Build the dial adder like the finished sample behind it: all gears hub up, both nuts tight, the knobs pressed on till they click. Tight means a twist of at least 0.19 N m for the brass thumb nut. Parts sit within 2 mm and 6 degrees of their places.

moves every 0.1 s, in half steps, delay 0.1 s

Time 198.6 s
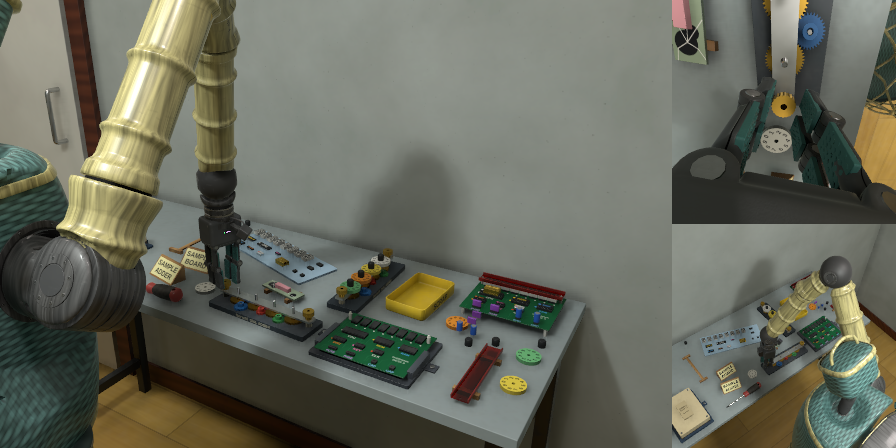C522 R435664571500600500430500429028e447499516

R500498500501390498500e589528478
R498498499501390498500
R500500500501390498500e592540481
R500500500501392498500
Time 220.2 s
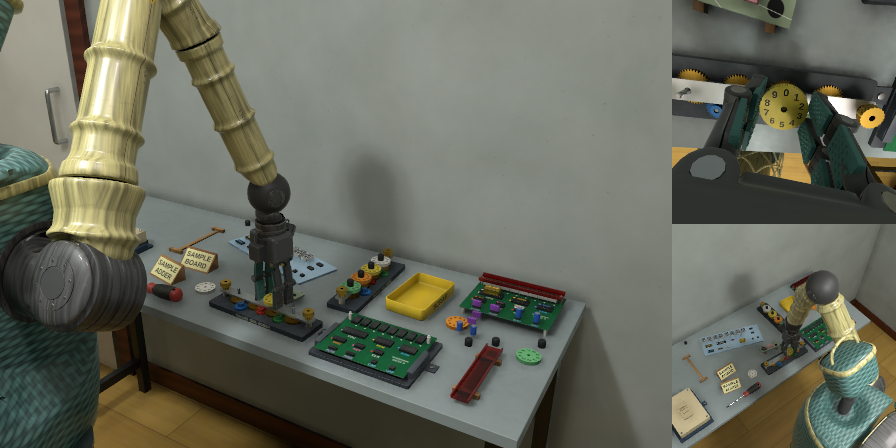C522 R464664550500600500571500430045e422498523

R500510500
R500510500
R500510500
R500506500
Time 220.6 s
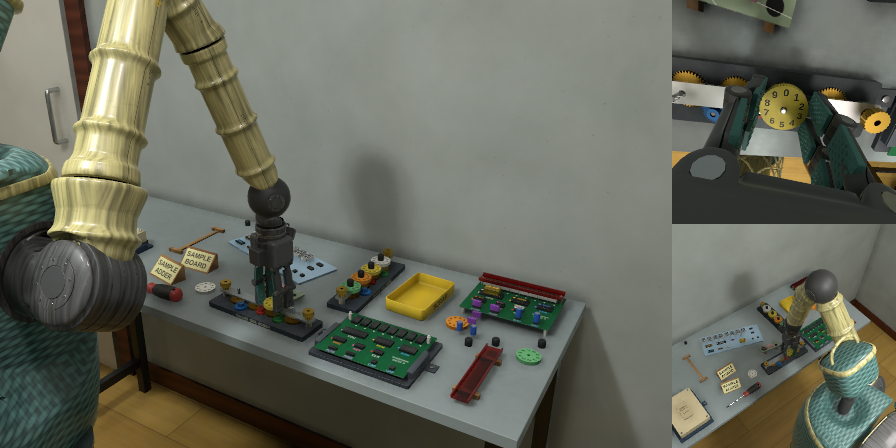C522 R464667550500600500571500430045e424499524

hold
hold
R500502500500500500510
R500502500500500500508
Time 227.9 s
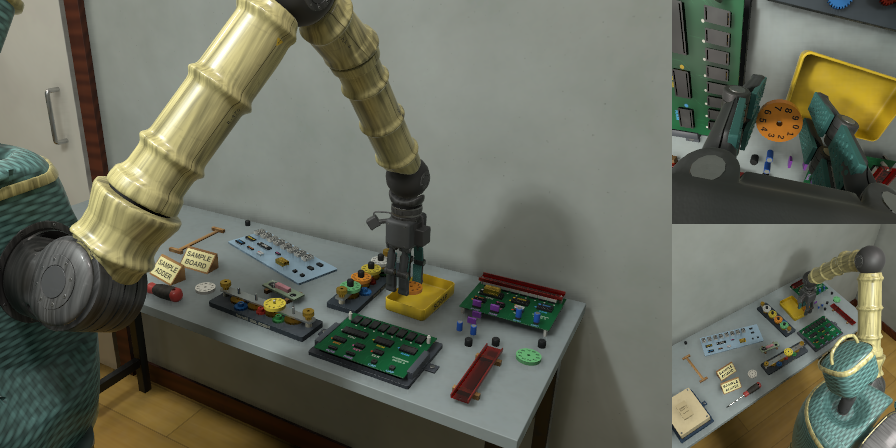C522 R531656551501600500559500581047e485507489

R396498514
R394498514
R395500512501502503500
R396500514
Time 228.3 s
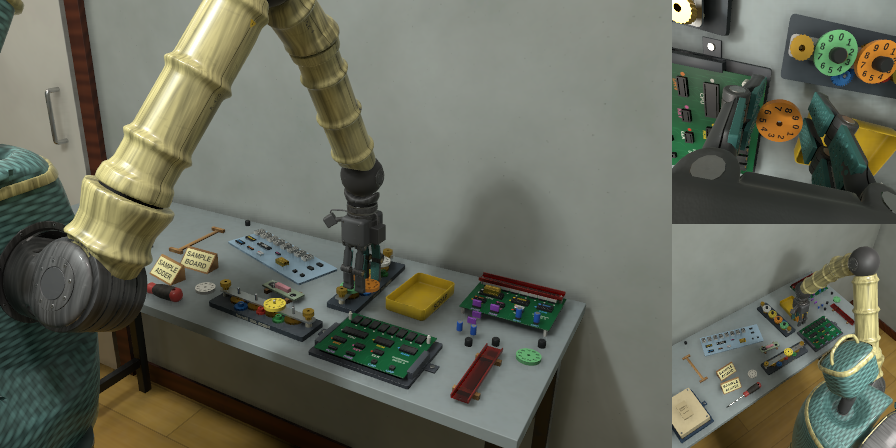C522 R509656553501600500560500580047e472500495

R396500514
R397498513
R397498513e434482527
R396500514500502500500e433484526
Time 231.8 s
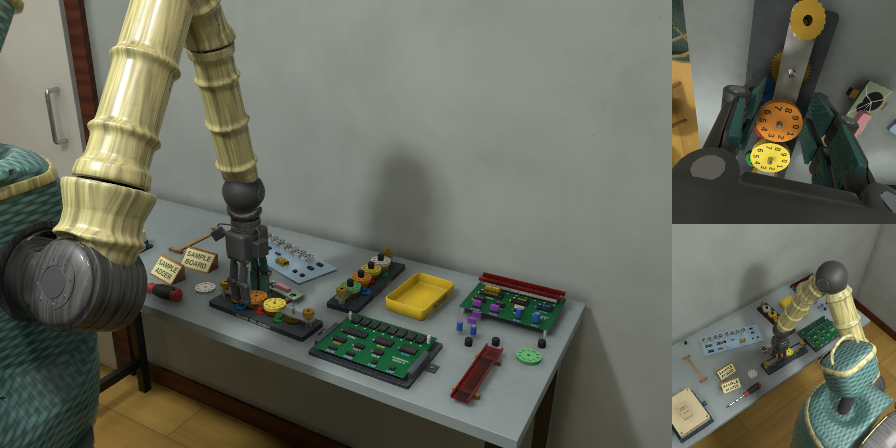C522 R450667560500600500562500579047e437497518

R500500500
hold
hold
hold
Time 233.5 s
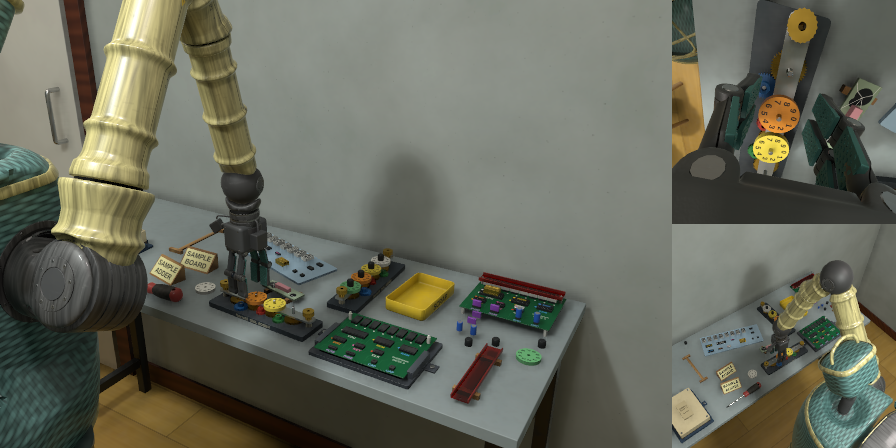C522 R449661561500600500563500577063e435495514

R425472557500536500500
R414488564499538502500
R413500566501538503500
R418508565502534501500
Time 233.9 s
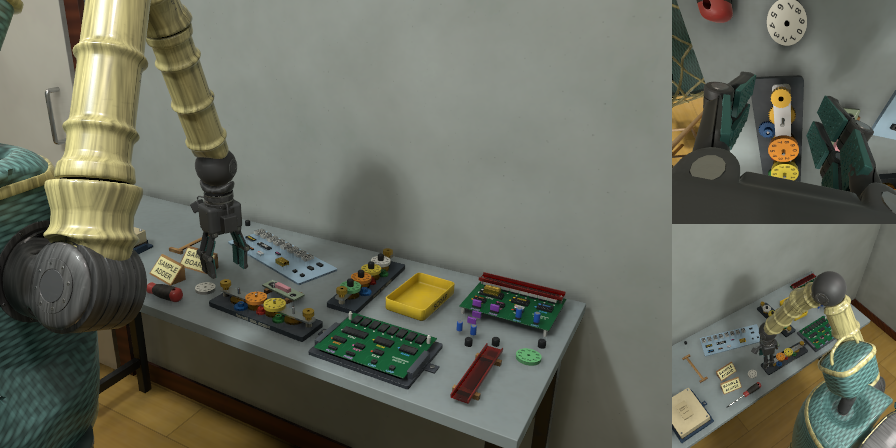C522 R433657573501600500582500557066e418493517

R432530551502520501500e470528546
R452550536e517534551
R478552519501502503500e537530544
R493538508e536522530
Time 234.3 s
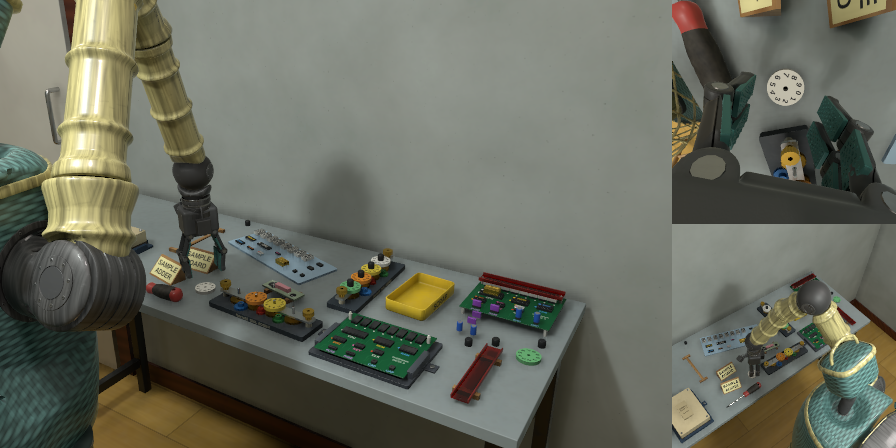C522 R420664583501600500589499546066e409499526

R496518500
hold
hold
hold
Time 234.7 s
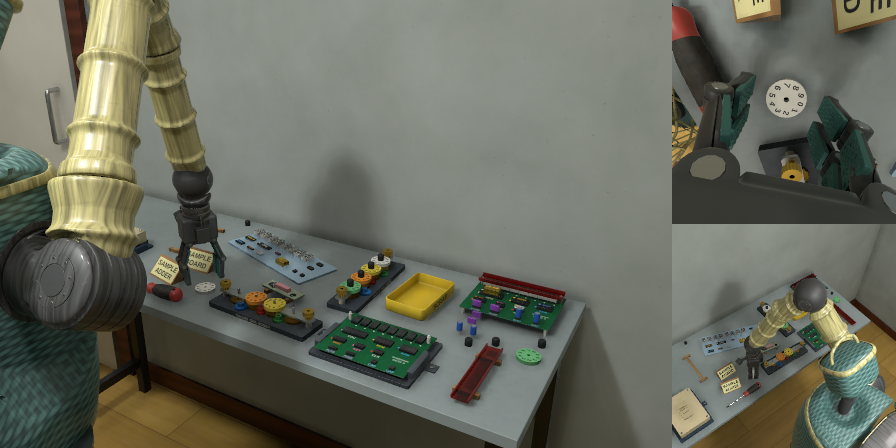C522 R419668584500600500589499546066e413502531

hold
hold
R501498498
hold
hold
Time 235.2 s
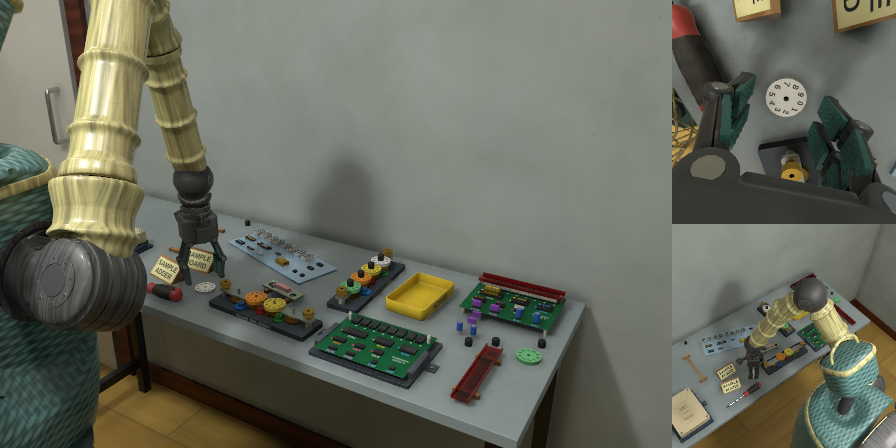C522 R420668584500600501589499546066e414502530

hold
R501506503500500500493
R503512503
R504524501
R502534501
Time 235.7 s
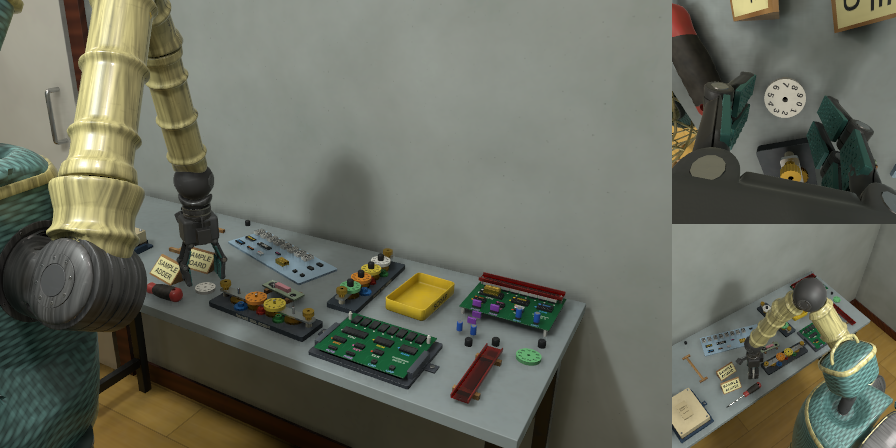C522 R420669584500600501589500546066e414503531

R500530500
R498518499
R498506499
hold
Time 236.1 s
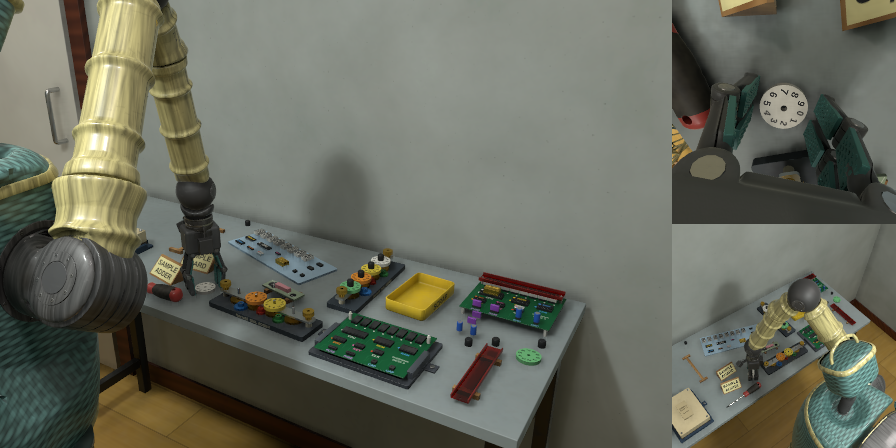C522 R420675584500600500589500546059e415506536

R500500500500500500497
hold
R500500500500500500481
hold
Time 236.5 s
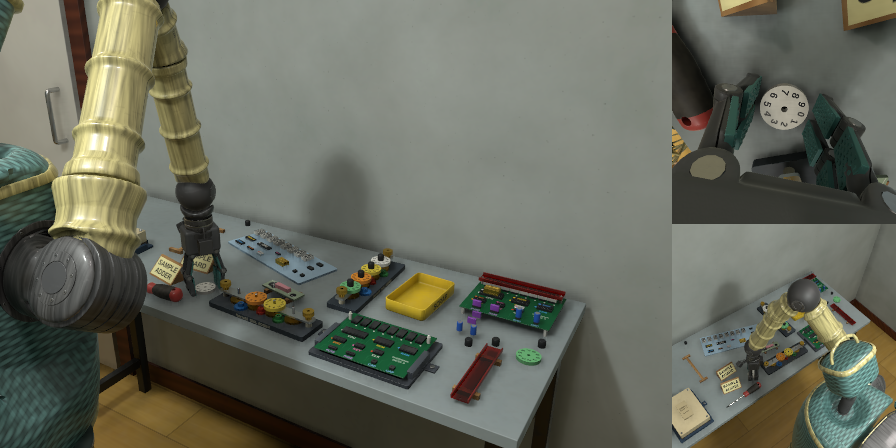C522 R420675584500600500589500546056e415507536

hold
hold
R500496500500500500494
R500480500
R498462499
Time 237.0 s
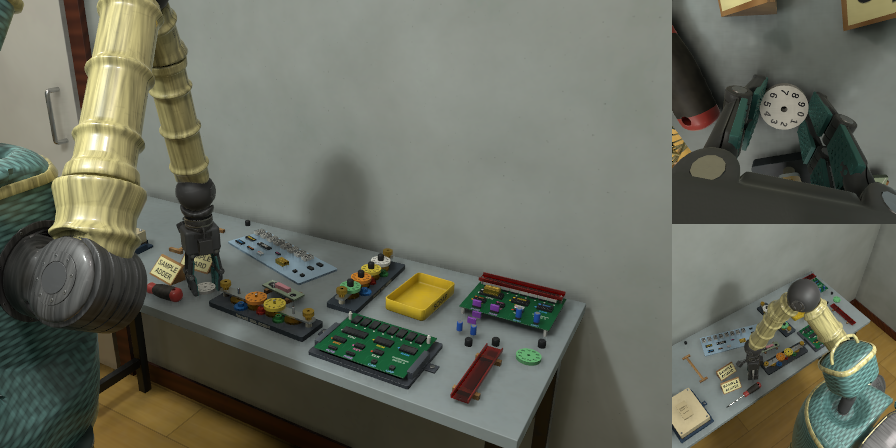C522 R420675584500600500589500546044e415506536

R499444497
R504434495498498499500
R526436482498490499500
R550446463500480500500
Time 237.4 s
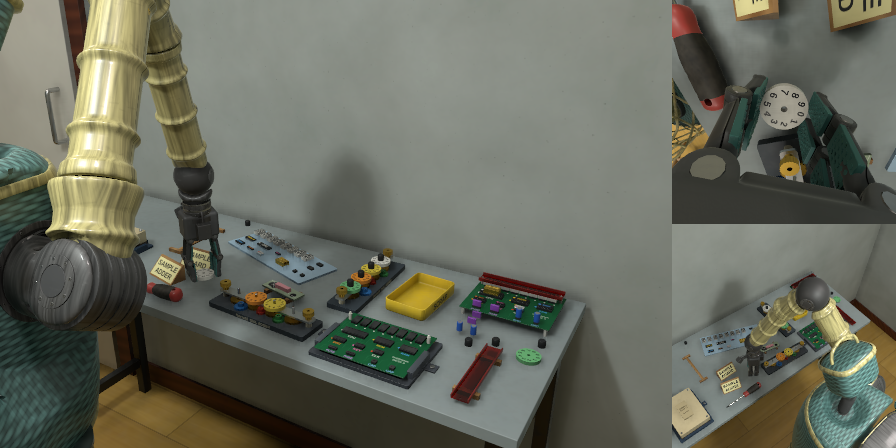C522 R420664583501600500589499546044e414500527

R574466446499478502500
R584486435497478501500
R589496435498476499500
R589500435499476497500
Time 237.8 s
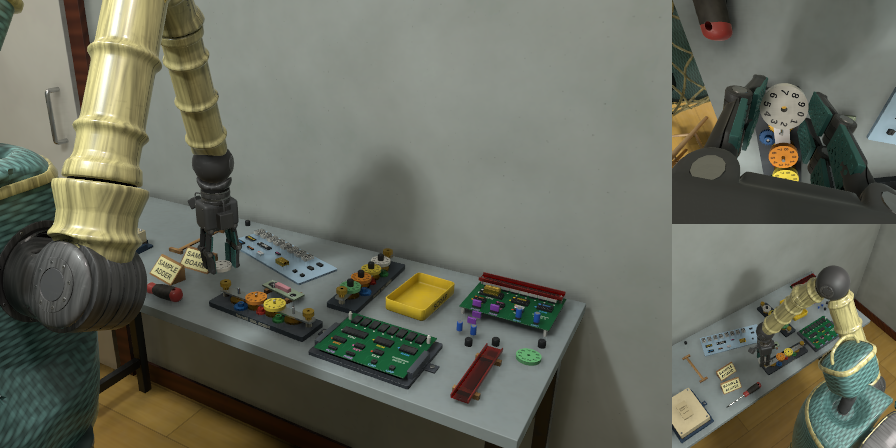C522 R435656573499600500580501560044e429493514

R590500431499478497500
R592502432501478498500
R591502434501478498500e560498448
R589504433499476497500
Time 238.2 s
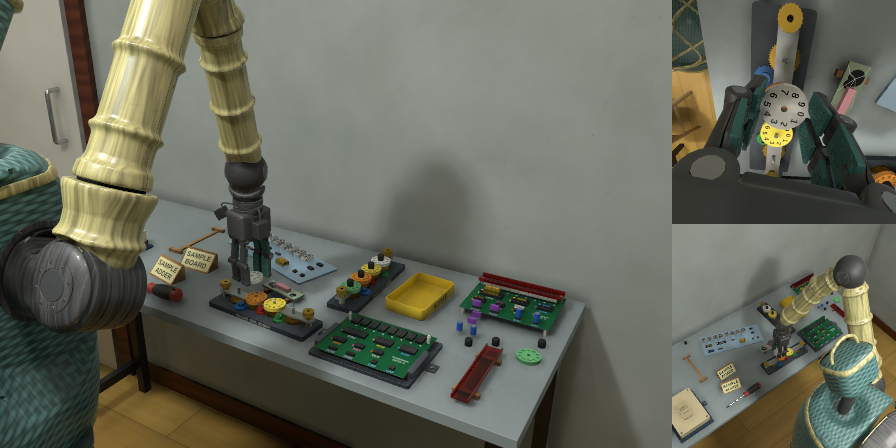C522 R454656558499600501569500573044e446491502

R581510438499476497500
R568516449499478497500
R547522466
R523522483499496497500
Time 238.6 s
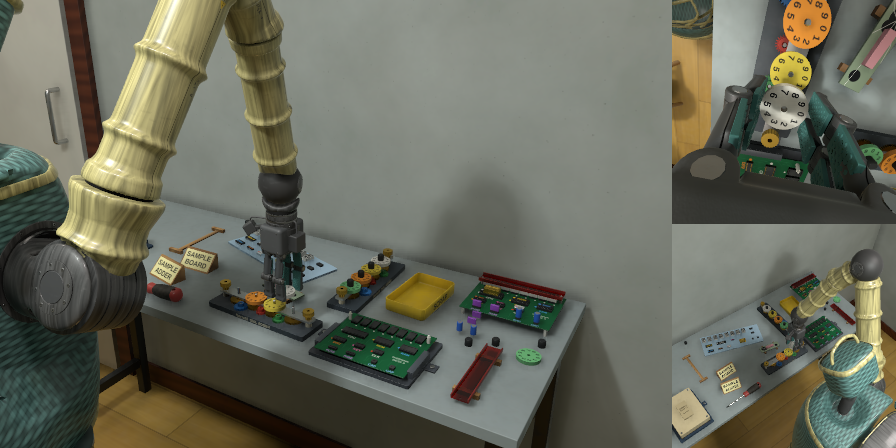C522 R472658545499600501555500584044e460493491

R508514495
hold
R500500500
hold
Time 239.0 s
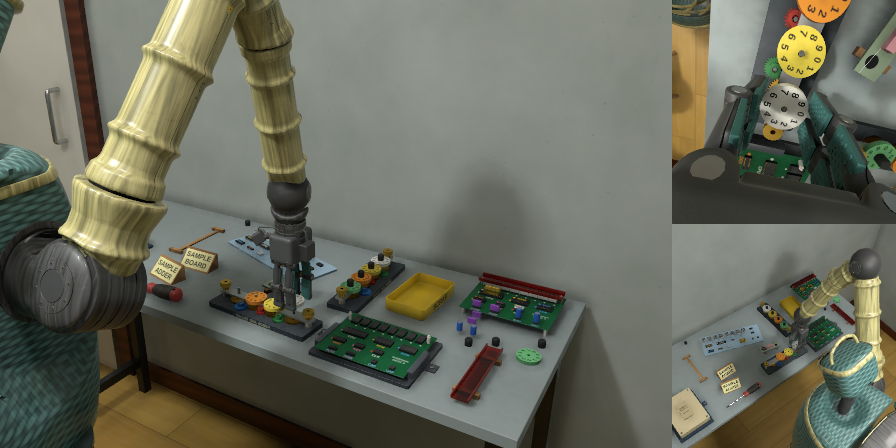C522 R475661543500600500553500585044e462494493

hold
R499504502
R500508500
R500510500
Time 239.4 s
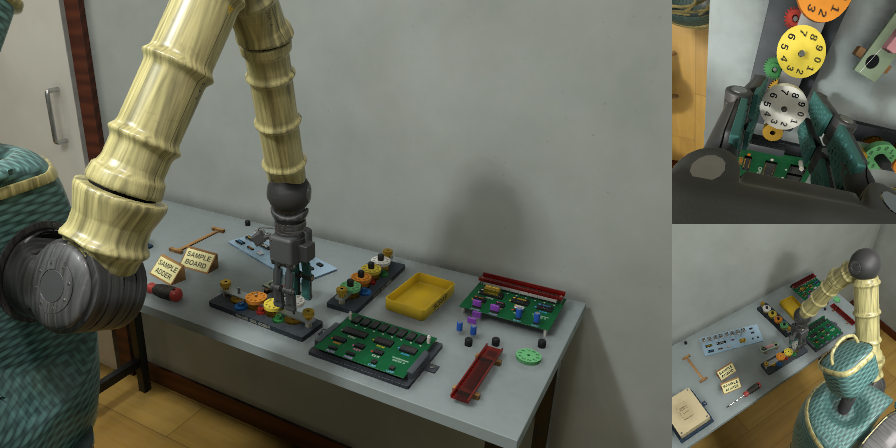C522 R475661543500600500553500585044e462494494

R498510499
R498510499
R500510500
R500510500
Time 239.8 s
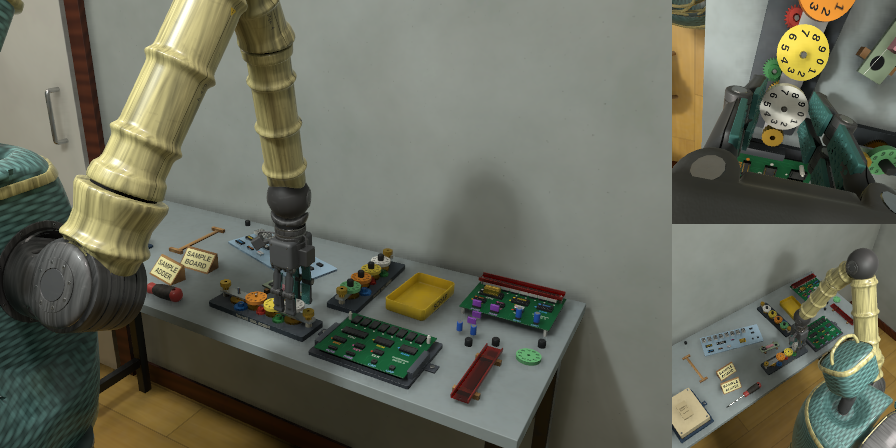C522 R475664543500600500553500585044e463496496

R500508500
R498508499
R500510500
R500510500
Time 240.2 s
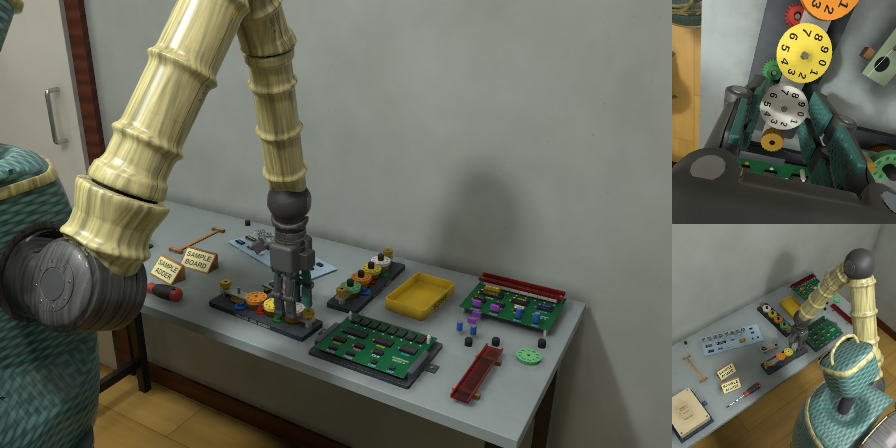C522 R475666543500600500553500585044e463497498

R500508500
R498504499
hold
hold
R500500500
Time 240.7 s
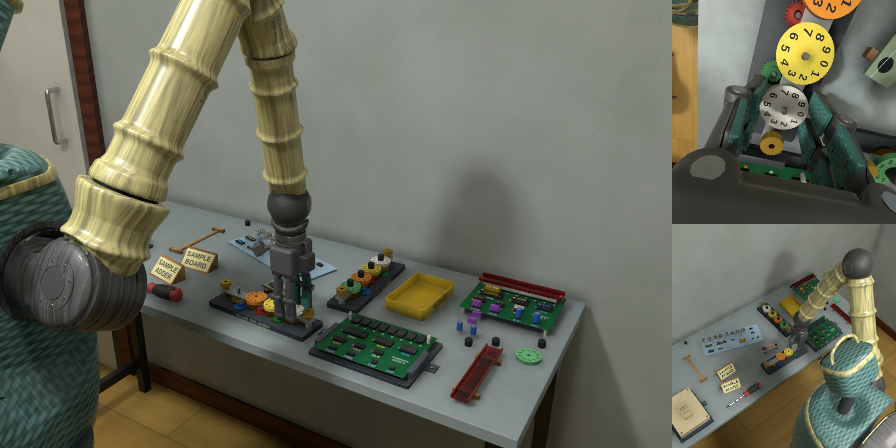C522 R475667543500600500553500585044e464498500

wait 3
R500500500500500500510
R500500500500500500509
hold
hold
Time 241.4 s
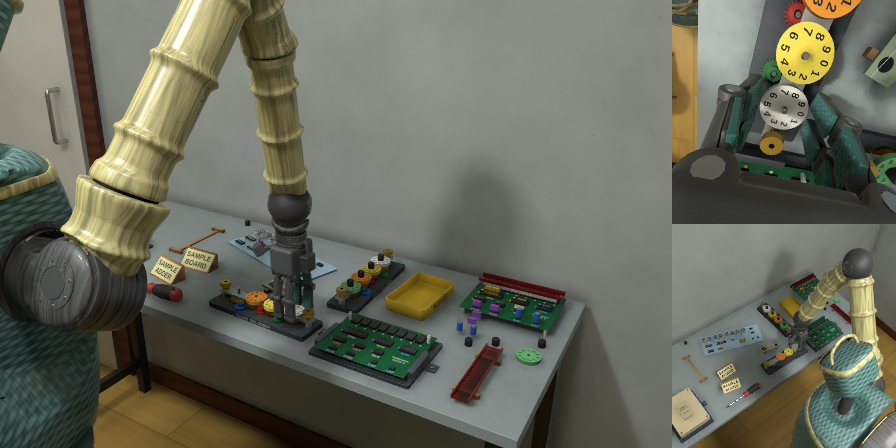C522 R475667543500600500553500585054e464498500

R497496501
R498490499
R500482500
R500474500
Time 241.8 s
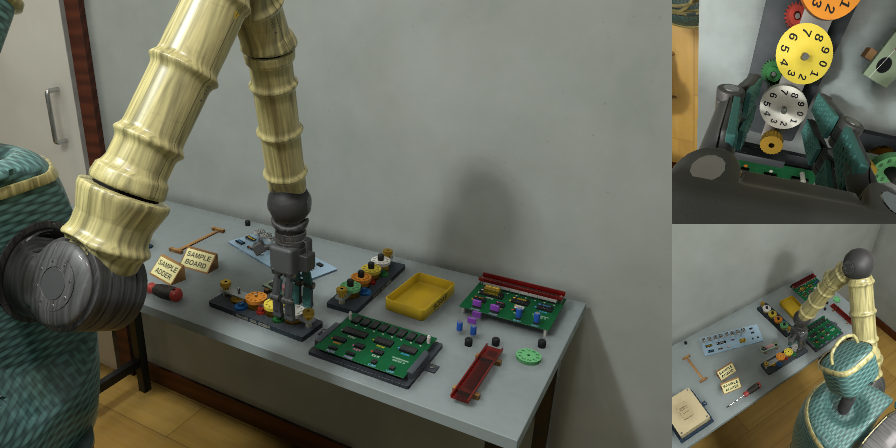C522 R475666543500600500553500585053e463497499

R511468498500506500513
R540464489500520500500
R570468484500532500500
R591480479500534500500
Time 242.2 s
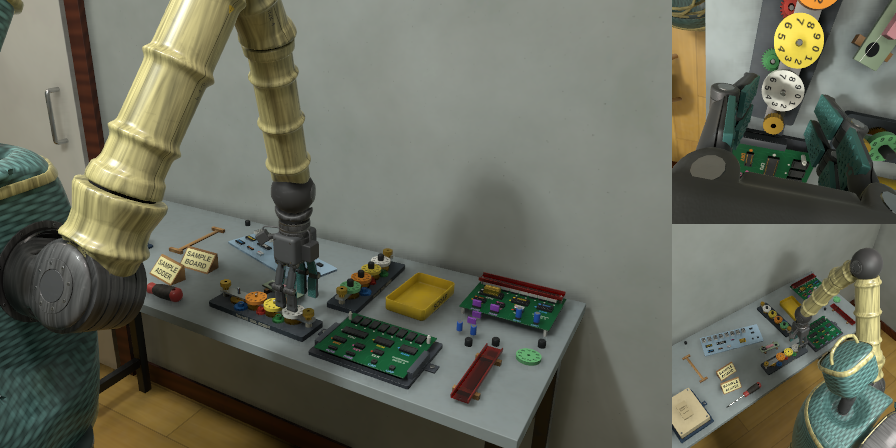C522 R479659542500600500559500581067e463494491

R599492475498534499500
R601498476498536499500
R601500476500536500500
R603500477500536500500
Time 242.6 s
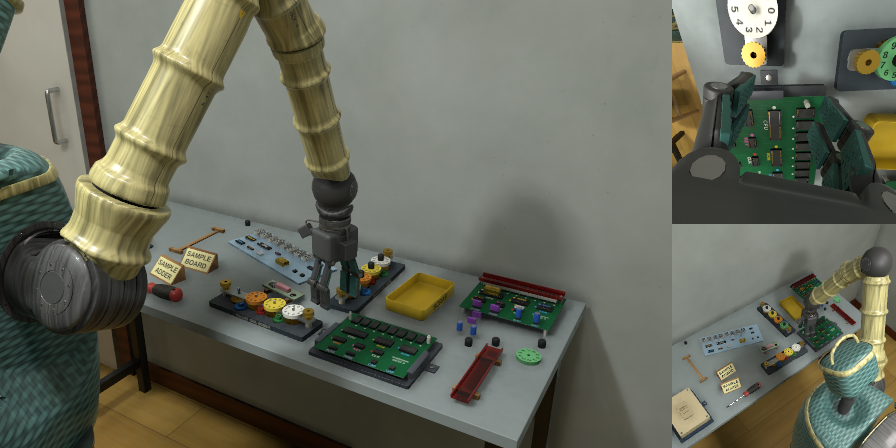C522 R500657537500600500578500562066e471496483

R603500475499536497500
R601500476499536497500
R601500476499536497500
R601500476501534498500
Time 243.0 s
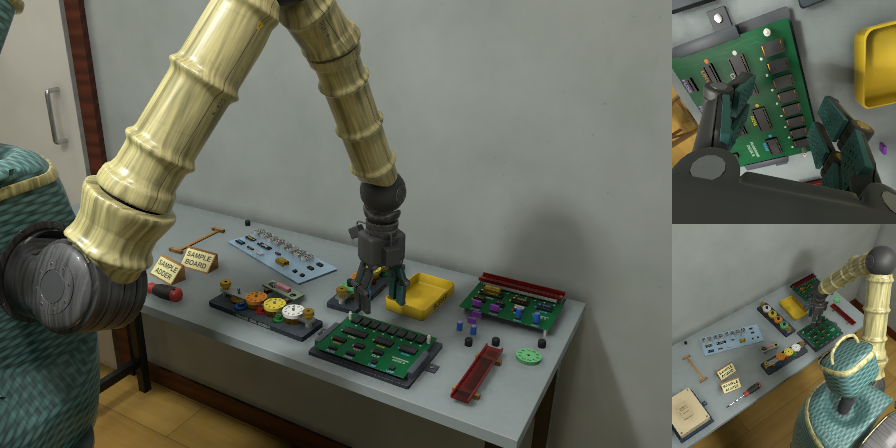C522 R523657532499600500592500539066e480500479

R603500477501534498500
R601500476498536499500
R601500476498536499500
R601500476501534498500e533528510
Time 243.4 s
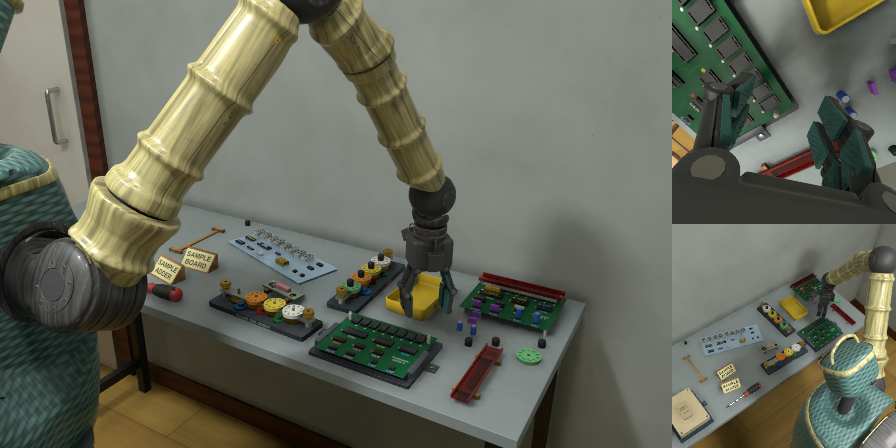C522 R545657527499600500599501512066e488505478

R602500474501534498500e532530512
R601498476499536497500e535534509
R598500477499536497500e538538508
R601500476501536498500e539540510
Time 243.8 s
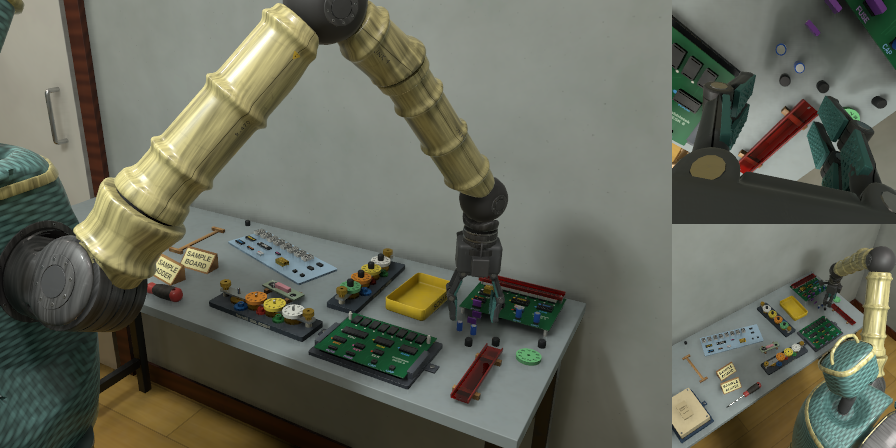C522 R568657521499600500599501486066e496513479

R594504478500534500500e538542512
R582508482501534498500
R564514483499536497500
R538514491499536497500
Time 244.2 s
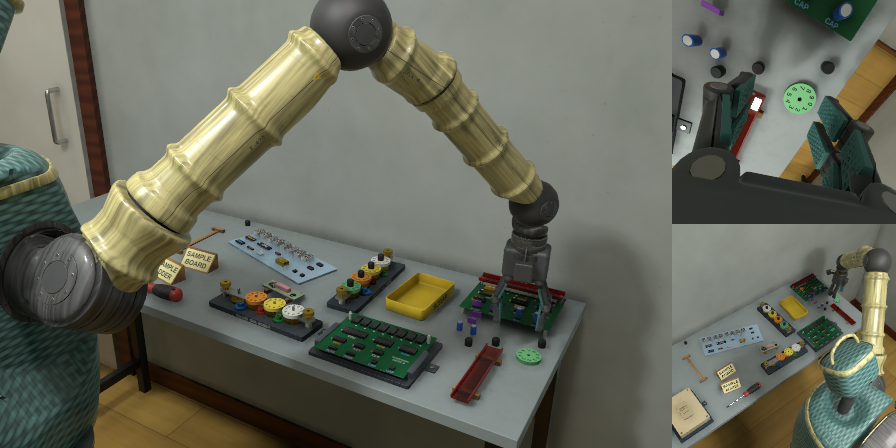C522 R588658517499600500592501460066e505522481

R516512497501530498500
R503506499
hold
hold
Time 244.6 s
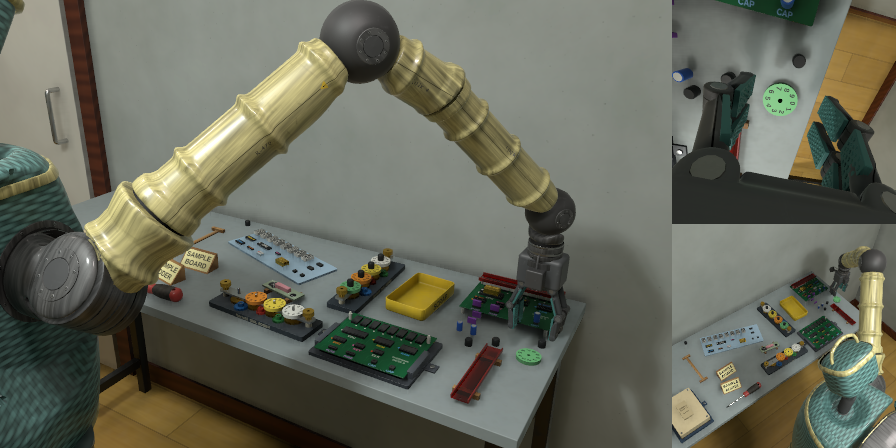C522 R594661515500600500581500442066e507526485

hold
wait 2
R497498501
hold
hold
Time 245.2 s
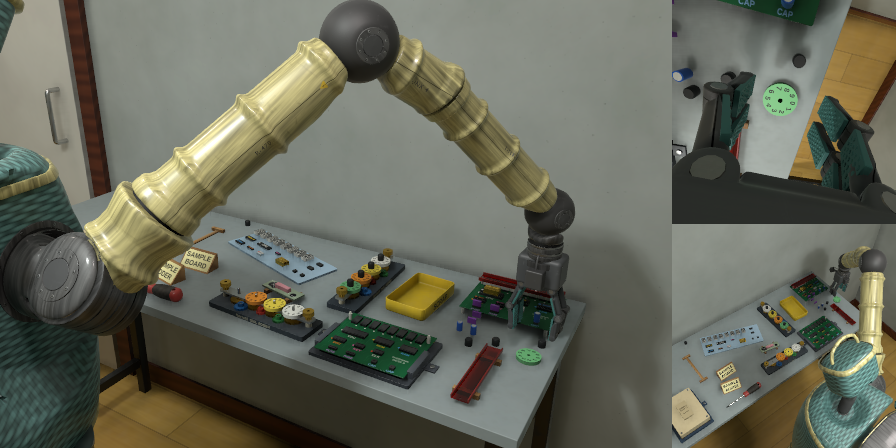C522 R594661515500600500582500442066e507526485

hold
R498506499500502500491
R497514501
R497522501
R498528499
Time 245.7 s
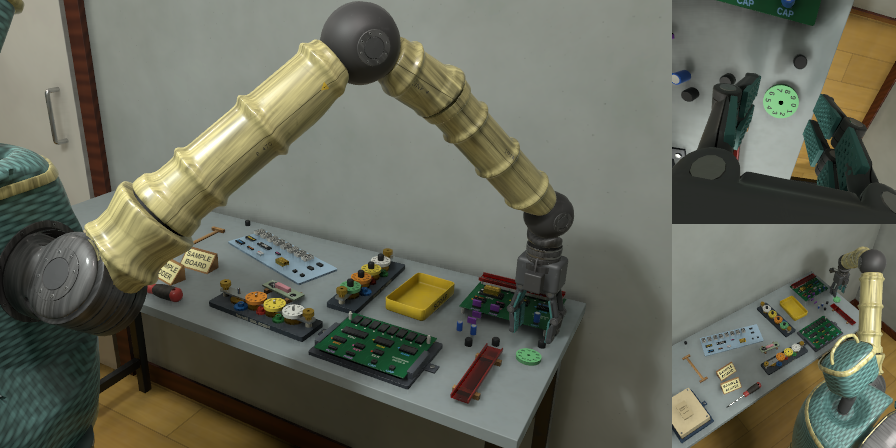C522 R594663516500600500581500441057e507527485

R498532499
R497530501
R499530502
R498530499
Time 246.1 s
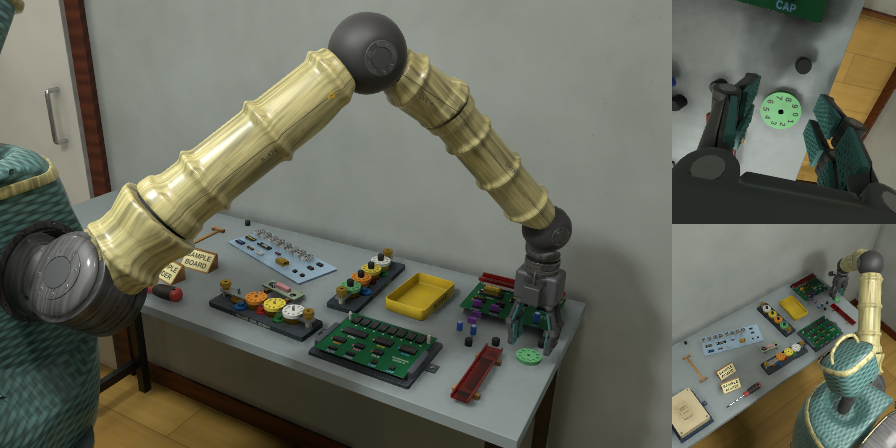C522 R594670516500600500581500441057e510530486

R498524499
R500512500
hold
R497500501
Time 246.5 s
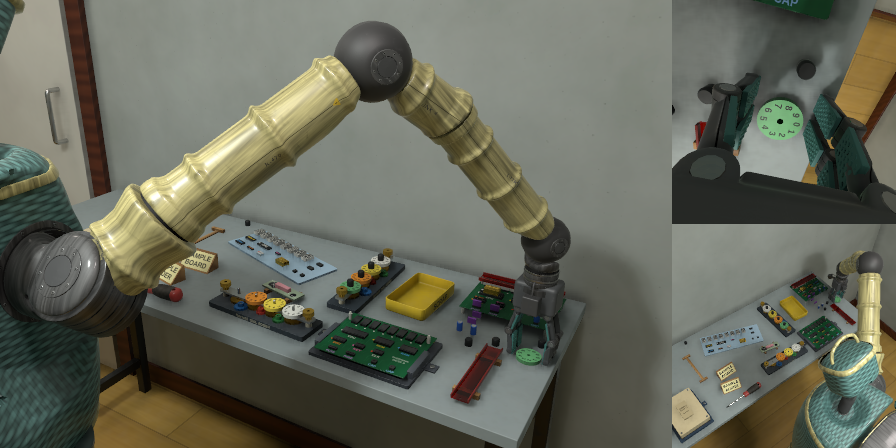C522 R594675515500600500581500441057e512533487

hold
hold
R498498499500500500482
hold
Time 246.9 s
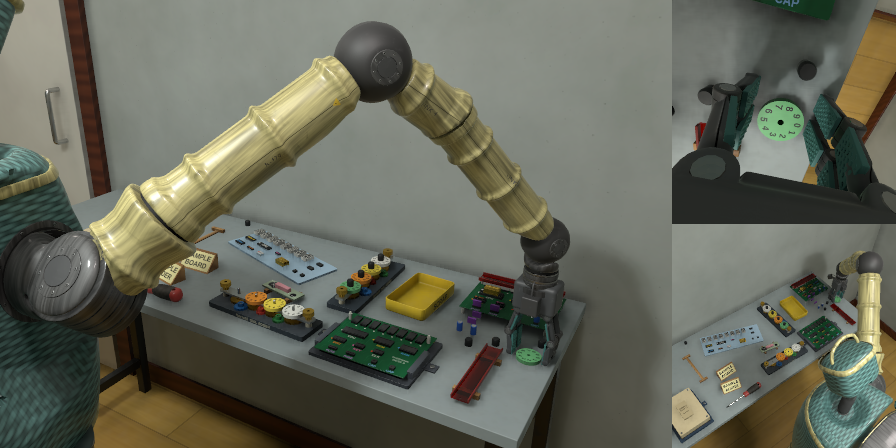C522 R594675516500600500581500441057e512533487

hold
R500498500
R500496500
R498480499500500500492
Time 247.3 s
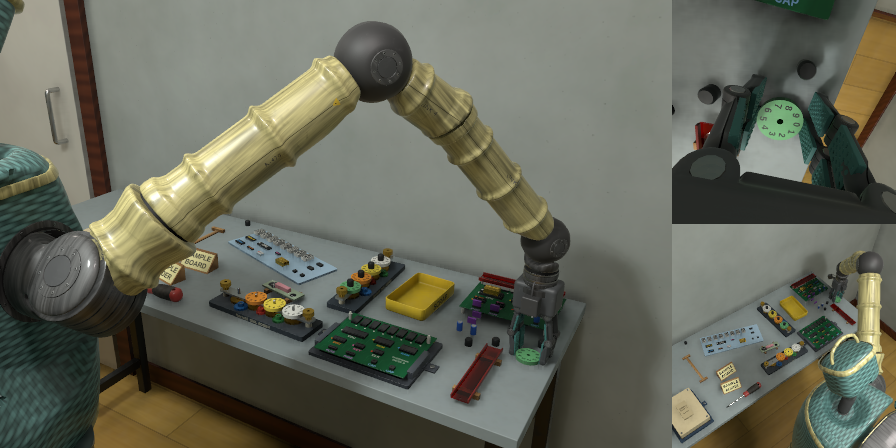C522 R594675515500600500581500441047e512533487

R498460499
R498442499
R493432502498498499500
R470436512498488499500
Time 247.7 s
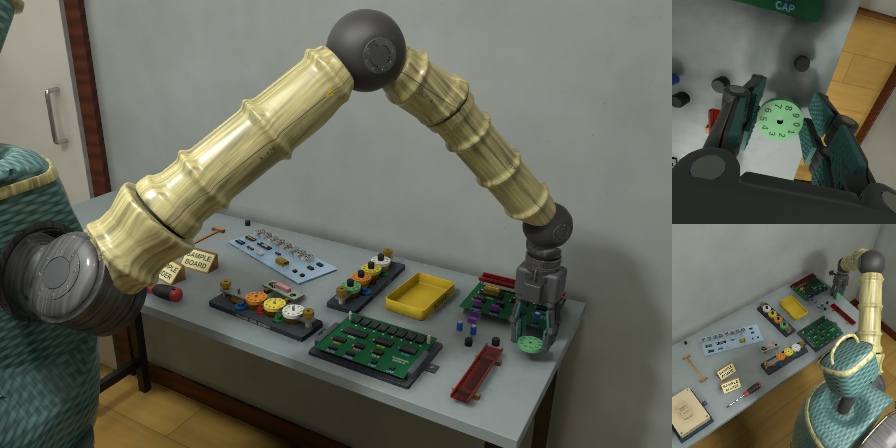C522 R594665515500600500581500442047e509529486

R440446522500476500500
R416464530500472500500
R402482534499472502500
R397494536499472502500
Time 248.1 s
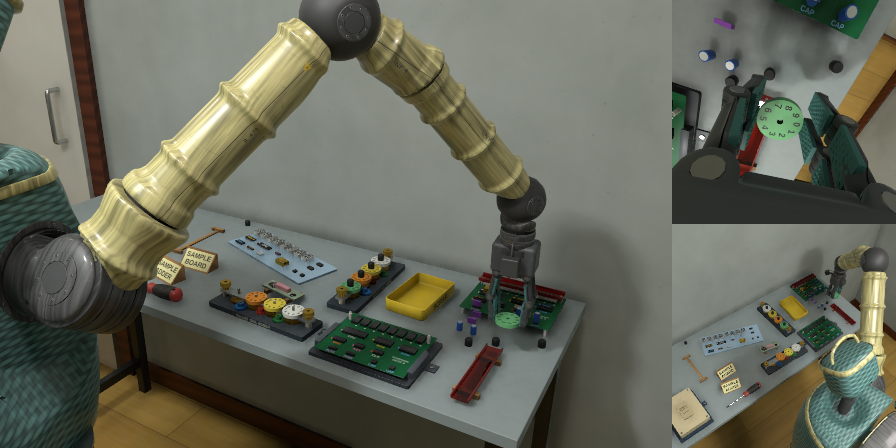C522 R580656520501600500590499456047e500518484

R394498537499472502500
R395498535499472502500
R394498537500472500500
R396500538500472500500
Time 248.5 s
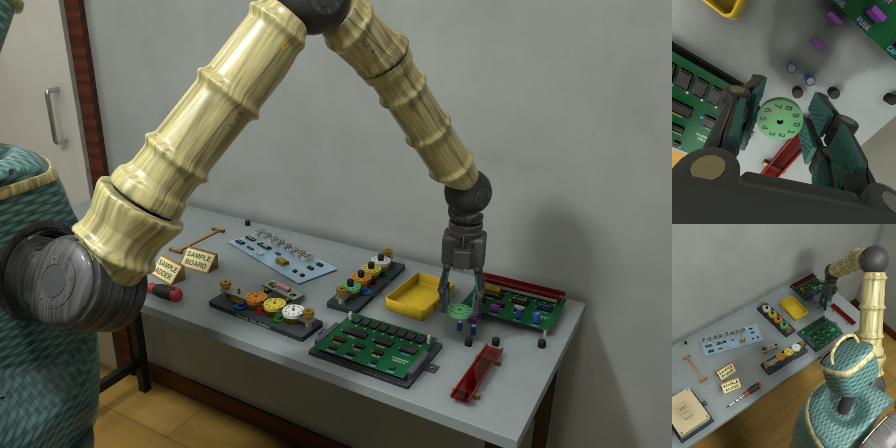C522 R557655528501600500597499477047e490509485

R397500536501472503500
R397498536501472503500
R397498536499472502500
R396498538500472500500e454478521
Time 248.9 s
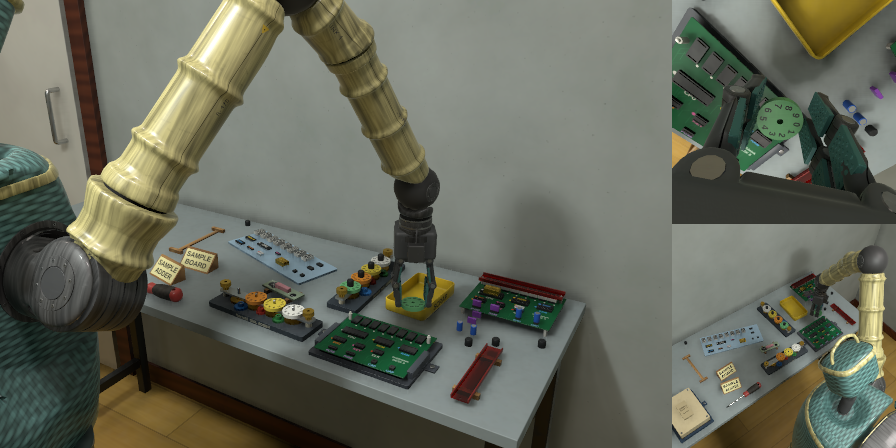C522 R534656535501600500600499498047e480503487

R394500537500472500500e454480519
R397498536501472503500e458482514
R397498536501472503500e460484515
R396500538499472502500
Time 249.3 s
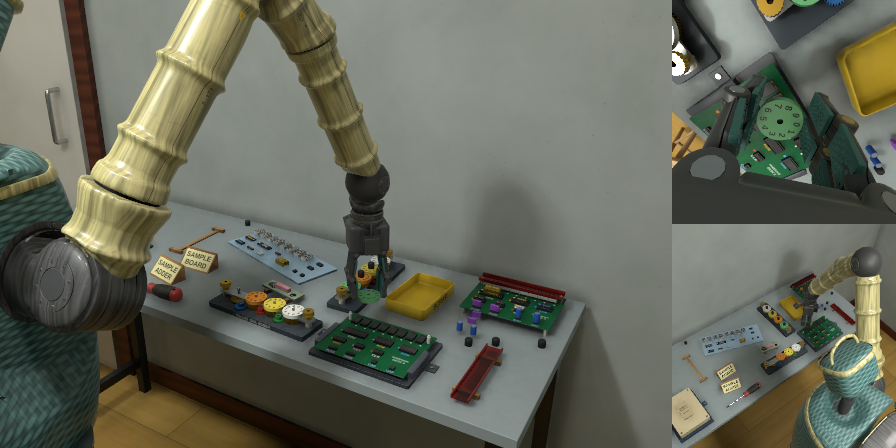C522 R511655543501600500598499520047e469498492

R396500538499472502500
R397498536502472501500
R397498536502472501500
R397498536501472503500
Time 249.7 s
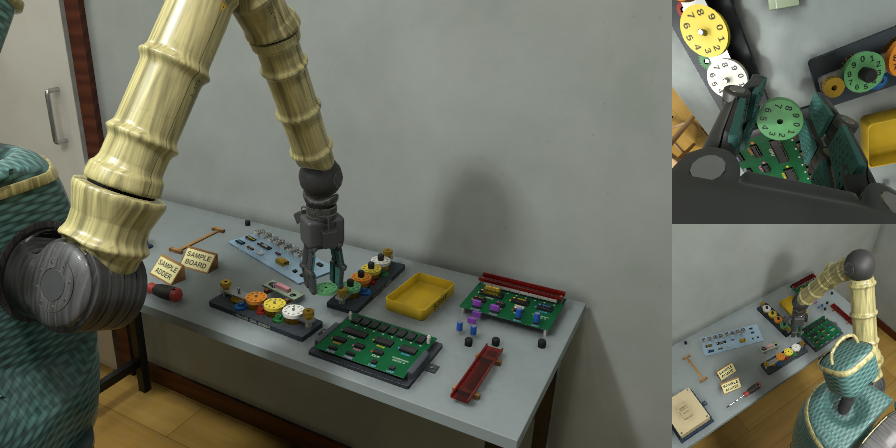C522 R488656551501600500592499540047e459495497

R396500538499472502500
R396500538499472502500
R394498537501472503500
R396500538501474503500
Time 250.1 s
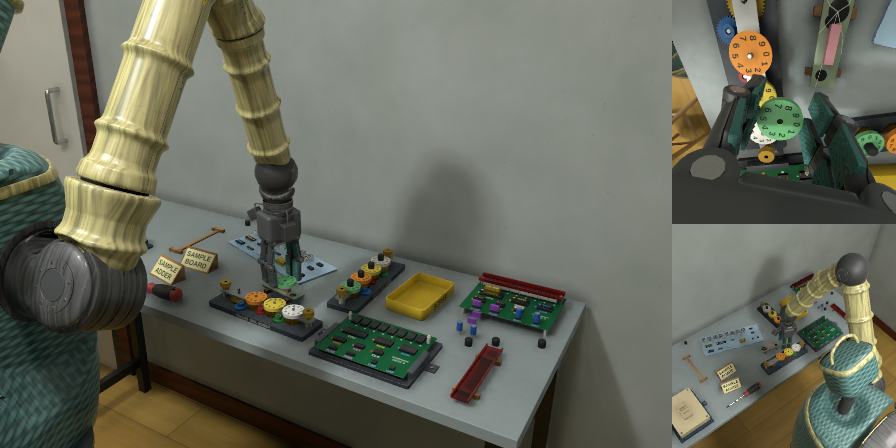C522 R465656559501600499581500559047e449493503

R399504535501474503500
R409510532502472501500
R428516526502474501500
R455520517499484502500
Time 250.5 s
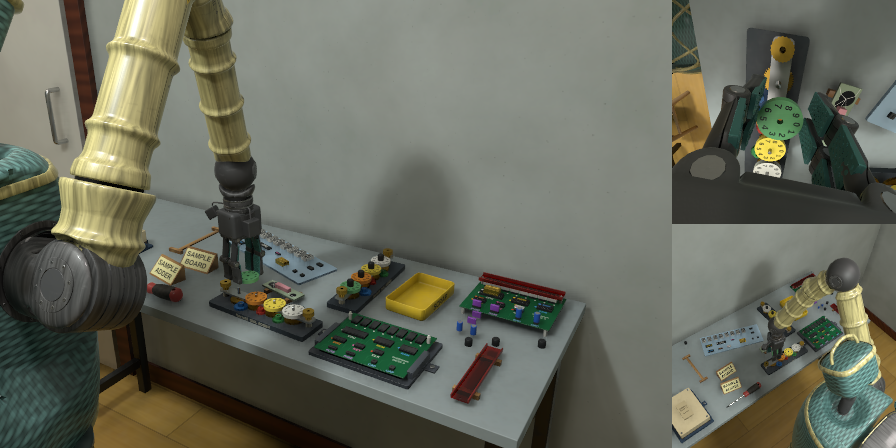C522 R445657566501600500567499575047e439493509

R479518509499494502500
R492512505
hold
hold
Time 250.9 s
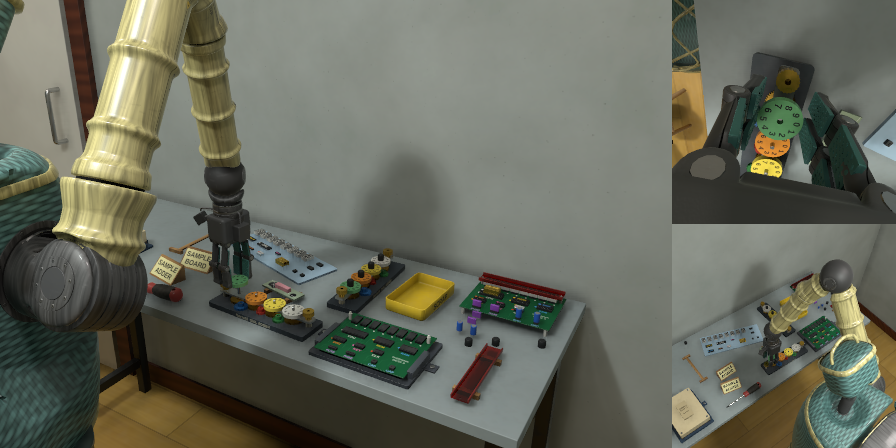C522 R440661568500600500563500578047e437495514

R502498501
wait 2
R500500500
R502500501
hold
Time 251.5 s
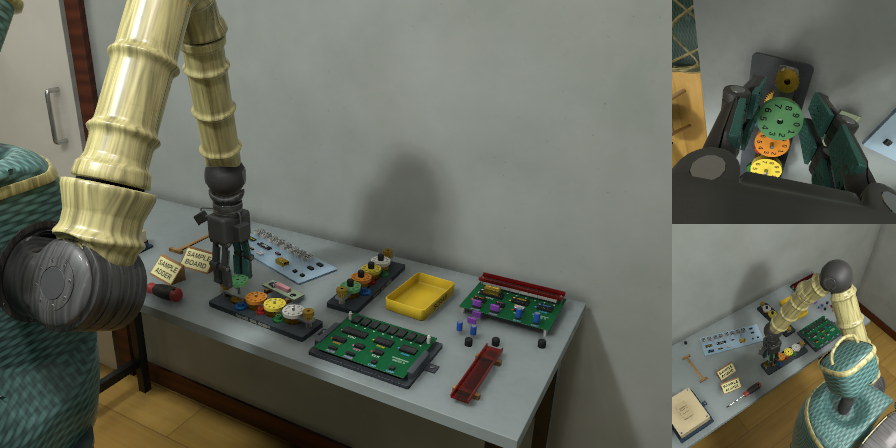C522 R440661568500600500563500578047e437495514

hold
hold
R499500497
R500502496
R501504496
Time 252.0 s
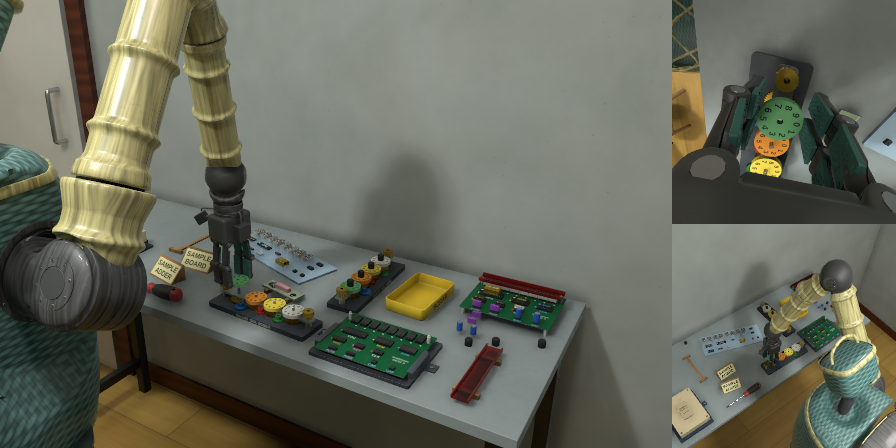C522 R440661568500600500563500578047e437495514

R501508498
R498510499
R498510499
R500510500
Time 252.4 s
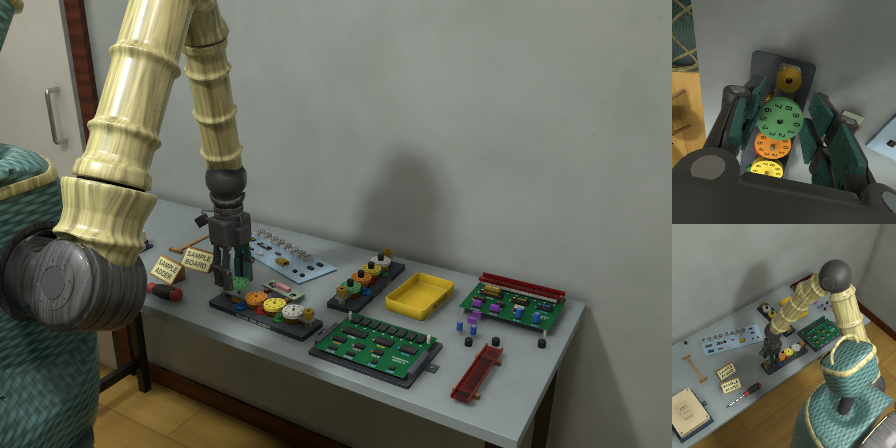C522 R441662567500600500563500578047e437496515

R500510500
R500510500
R500510500
R500510500
